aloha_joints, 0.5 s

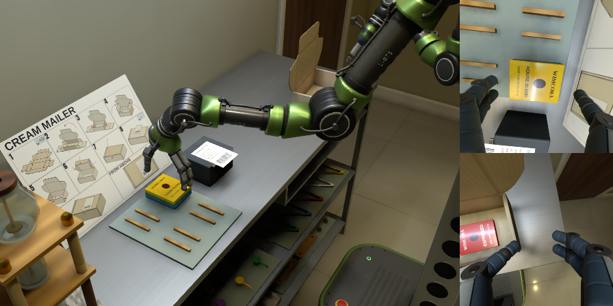R joints 34 -11 123 41 -106 63, 424 -355 138, 42 -17 -89, -8 -99 15, 48, tips 0 -33 146, 12 32 146, -12 32 146. L joints 33 22 77 18 -62 145, 584 524 86, -1 7 -100, 100 5 0, 116, tips 0 67 145, 12 -66 147, -12 -66 147. Torso joints 740. Base. Camera -119 1242 891, 46 -66 -59, -82 -57 0
[0.579, 0.376, 1.344, 0.319, -1.090, 2.527, 0.92, 0.000, 0.067, 0.145, 0.012, -0.066, 0.147, -0.012, -0.066, 0.147, 0.601, -0.198, 2.150, 0.708, -1.845, 1.092, 0.38, 0.000, -0.033, 0.146, 0.012, 0.032, 0.146, -0.012, 0.032, 0.146, 0.740, 0.000, 0.000, 0.000]

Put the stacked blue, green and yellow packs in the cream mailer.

[0.580, 0.381, 1.174, 0.354, -0.936, 2.462, 0.92, 0.000, 0.067, 0.145, 0.012, -0.066, 0.147, -0.012, -0.066, 0.147, 0.601, -0.199, 2.150, 0.708, -1.845, 1.091, 0.39, 0.000, -0.034, 0.146, 0.012, 0.032, 0.146, -0.012, 0.032, 0.146, 0.740, 0.000, 0.000, 0.000]
